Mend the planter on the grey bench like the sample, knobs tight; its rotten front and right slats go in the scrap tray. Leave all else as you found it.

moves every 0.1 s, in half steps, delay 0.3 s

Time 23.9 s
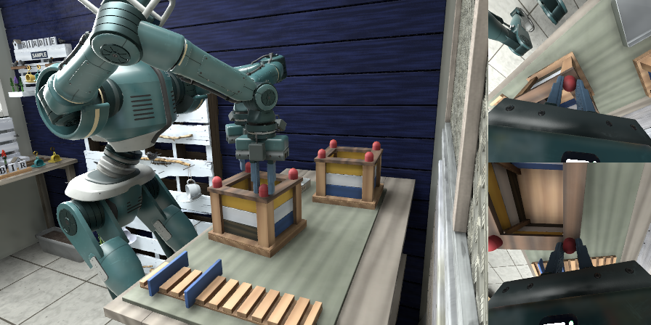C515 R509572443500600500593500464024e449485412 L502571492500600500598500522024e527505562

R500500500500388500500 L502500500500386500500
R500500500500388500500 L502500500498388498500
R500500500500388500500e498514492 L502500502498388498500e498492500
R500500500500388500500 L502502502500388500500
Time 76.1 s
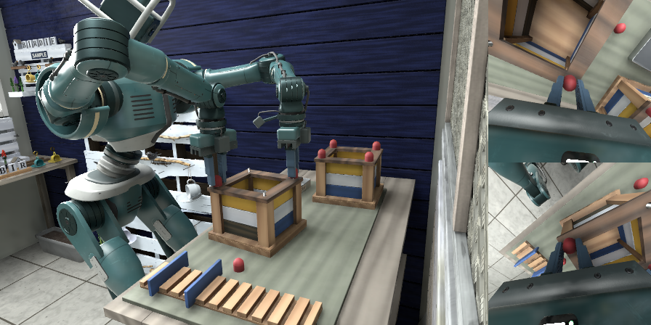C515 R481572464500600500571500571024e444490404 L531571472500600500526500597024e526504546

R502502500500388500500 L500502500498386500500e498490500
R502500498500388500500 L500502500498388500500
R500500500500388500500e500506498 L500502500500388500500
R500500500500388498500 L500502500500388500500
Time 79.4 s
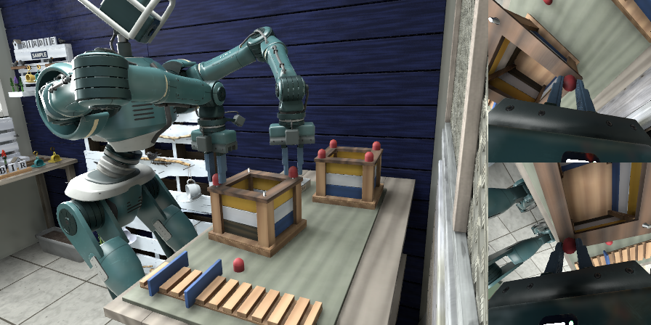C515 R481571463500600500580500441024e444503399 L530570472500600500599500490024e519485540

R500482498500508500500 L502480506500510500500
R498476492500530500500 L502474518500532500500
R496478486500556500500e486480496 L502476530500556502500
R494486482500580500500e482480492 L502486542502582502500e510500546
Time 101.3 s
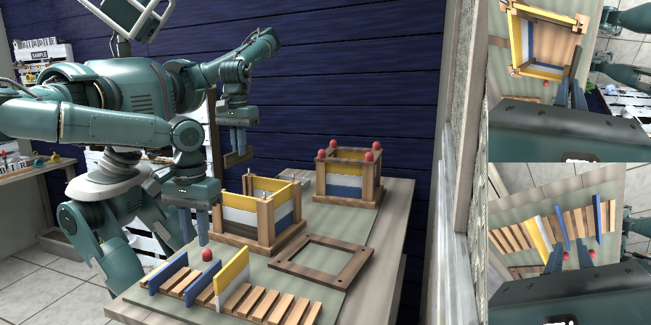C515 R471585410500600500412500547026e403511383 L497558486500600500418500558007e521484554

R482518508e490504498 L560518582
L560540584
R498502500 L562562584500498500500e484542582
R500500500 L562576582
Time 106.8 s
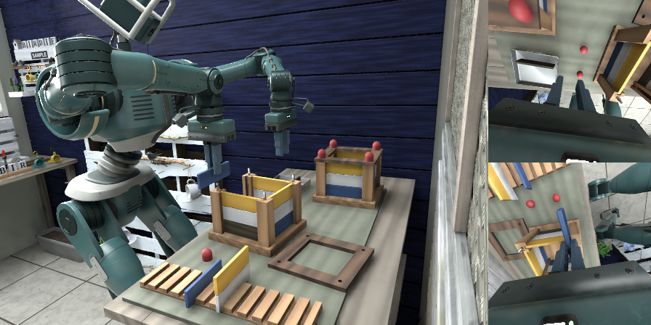C515 R482564461500600500416500554007e442497399 L528567514500600500442500419026e521499587

R514500522
R504500506500500500500
hold
hold
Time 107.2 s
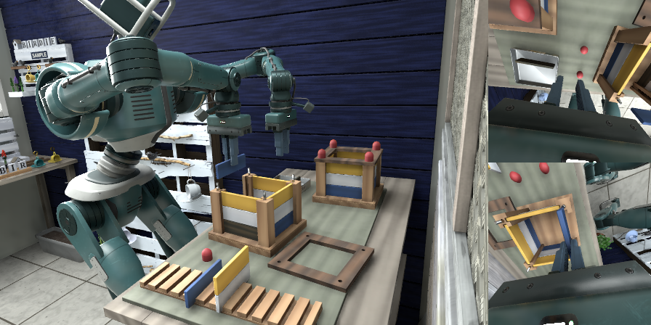C515 R491564477500600500418500557007e455497412 L528567514500600500442500418026e521499587

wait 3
R500508500500502500500
R502516502
R502528502500502500500
R500534500
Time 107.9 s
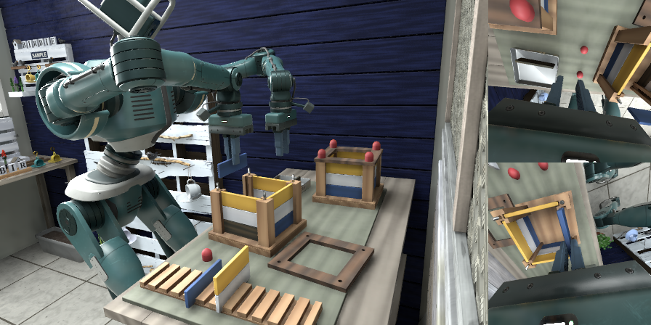C515 R491564478500600500418500557007e455497413 L528567514500600500442500418026e521499587

R500532500
R500522500
R500512500
R500506500
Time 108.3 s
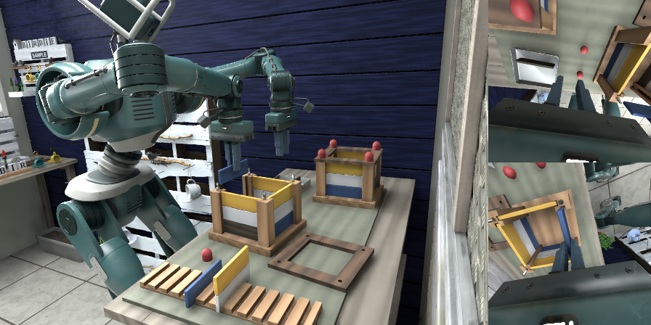C515 R491569478500600500419500559007e456500413 L528567514500600500442500418026e521499587

hold
hold
hold
R500510500
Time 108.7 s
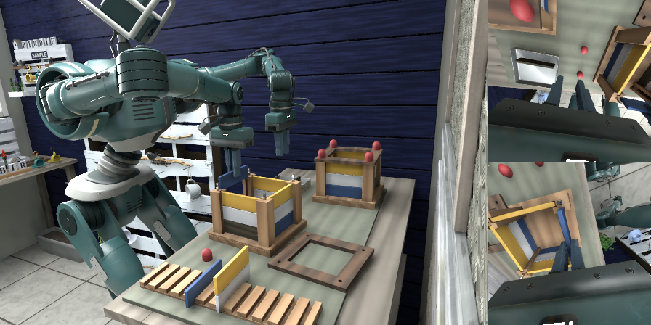C515 R491572478500600500419500558007e457502413 L528567514500600500442500418026e521499587

R500524500
R500542500
R500556500
R500564500e508526506
R500564500
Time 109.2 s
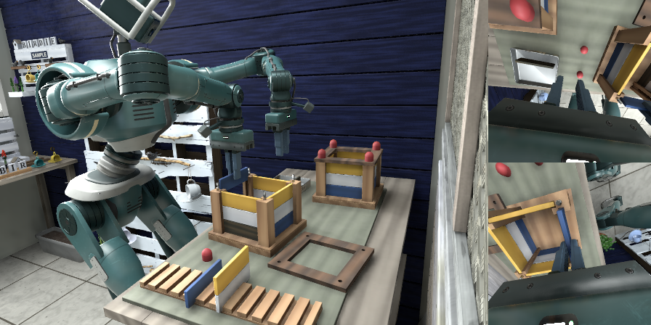C515 R491574478500600500419500558007e457503413 L528567514500600500442500418026e521499587

R500562500
R500560500
R500552500
R500540500
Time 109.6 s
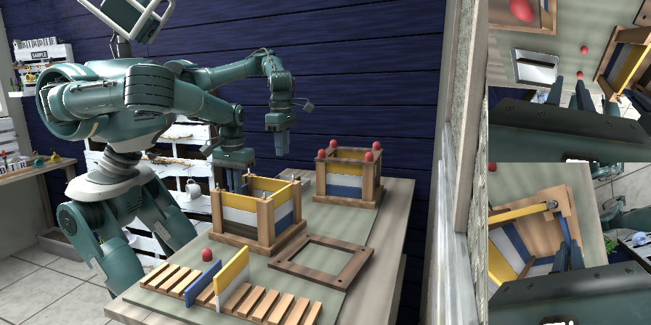C515 R491588478500600500419500558007e459509415 L528567514500600500442500418026e521499587

R502520500
R500506500
hold
hold
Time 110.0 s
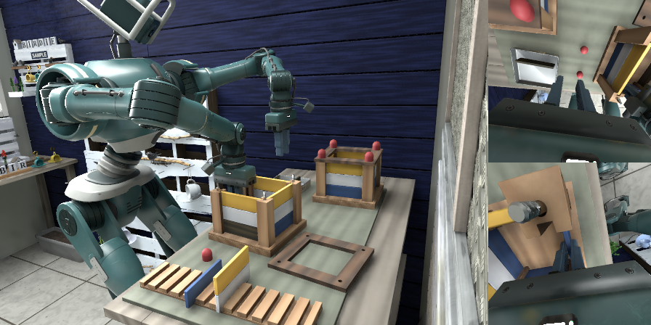C515 R491598478500600500419500558007e460516416 L528567514500600500442500418026e521499587

R500502500500500500519
hold
hold
R500500500
R500494500
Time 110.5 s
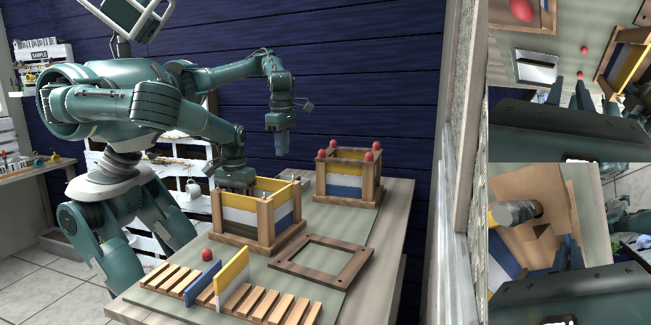C515 R491600478500600500419500558012e460516416 L528567514500600500442500418026e521499587

R500482500
R500462500
R500440500
R500422500
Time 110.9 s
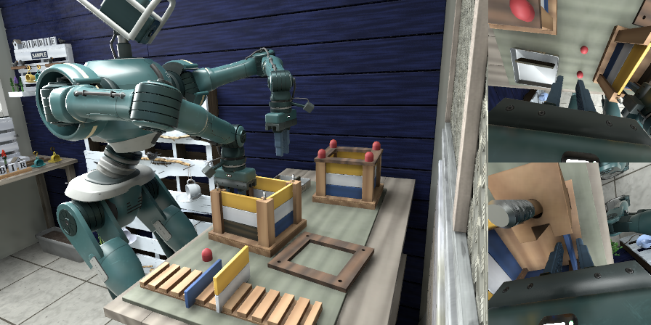C515 R491600478500600500419500558026e460516416 L528567514500600500442500418026e521499587

R500414500
R500416492
R498424480
R498442458500498500500
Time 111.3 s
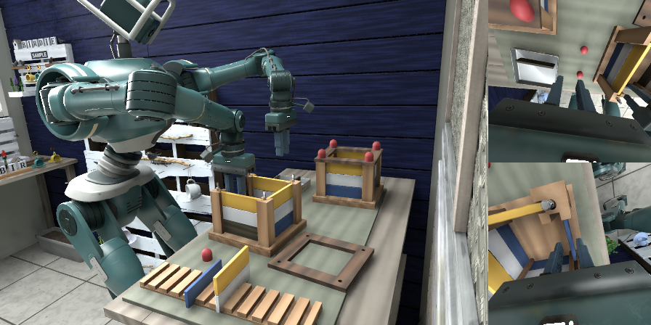C515 R491588478500600500419500558026e459509414 L528567514500600500442500418026e521499587

R500466428500496500500
R500486402500494502500e440488442
R499496388500494502500e432496440
R499498384500494500500
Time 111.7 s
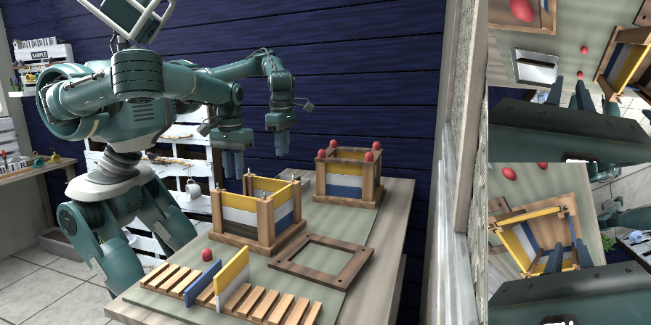C515 R491573475501600500419500558026e454501410 L528567514500600500442500418026e521499587

R499500384500494500500
R501502384498494500500
R501502384498494500500
R499514384500494500500
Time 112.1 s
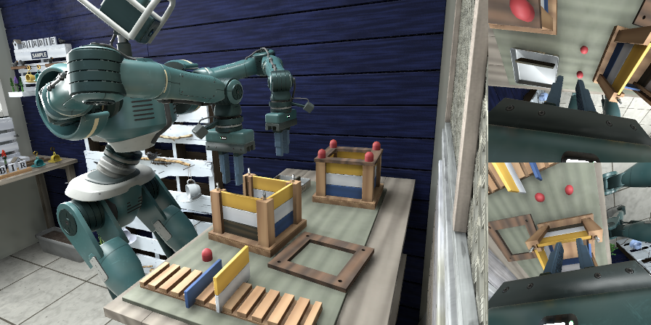C515 R491569451500600501416500554026e440501397 L528567514500600500442500418026e521499587

R499534382500494500500
R501554388498494500500e466522484
R501566398498494500500
R500560422
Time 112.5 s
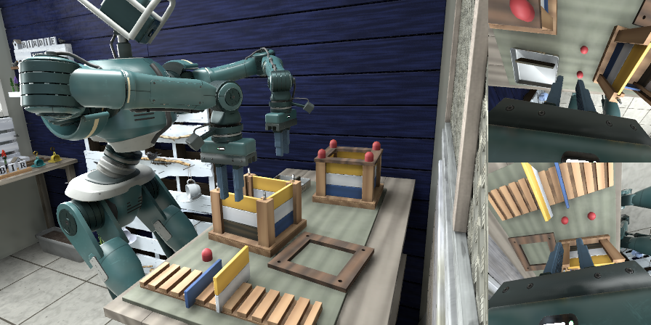C515 R491571426500600501414500550026e426504389 L528567514500600500442500418026e521499587

R498542450
R500520478
hold
hold
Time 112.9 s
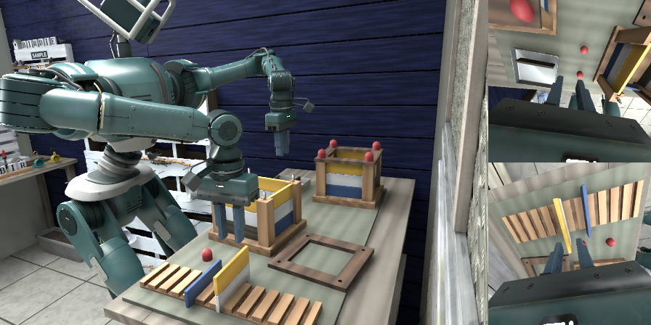C515 R491583404500600500412500547026e420510386 L528567514500600500442500418026e521499587

hold
hold
hold
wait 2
R500510498
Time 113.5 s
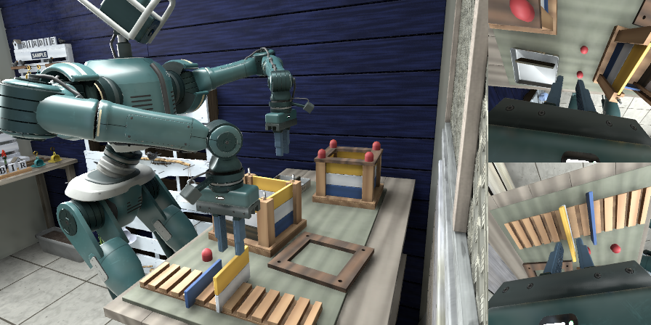C515 R491586401500600500412500547026e420511386 L528567514500600500442500418026e521499587

R500524498
R502544498
R502556500
R500560502
R500556500
R500540500
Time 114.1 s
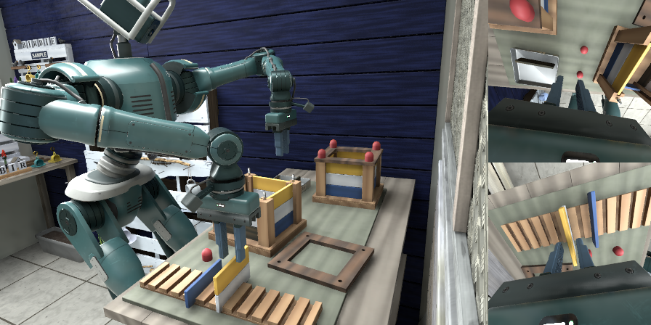C515 R491591401500600500412500547026e421513386 L528567514500600500442500418026e521499587

R500524500
hold
R500502500
R500498500500500500474
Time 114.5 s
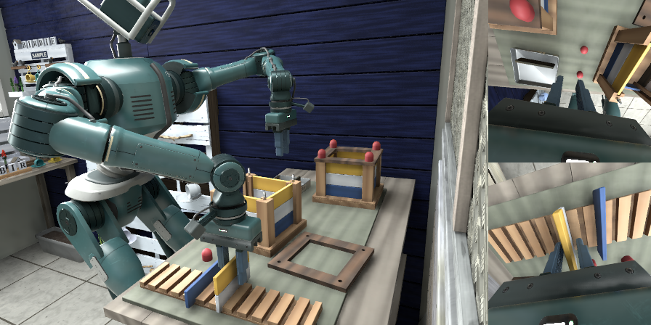C515 R491602401500600500412500547026e423519387 L528567514500600500442500418026e521499587

hold
hold
hold
hold
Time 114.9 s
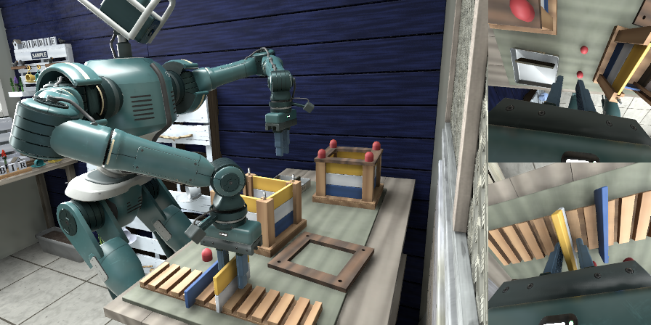C515 R491603401500600500412500547026e423519387 L528567514500600500442500418026e521499587

hold
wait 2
R500490500
R500478502
R500456516
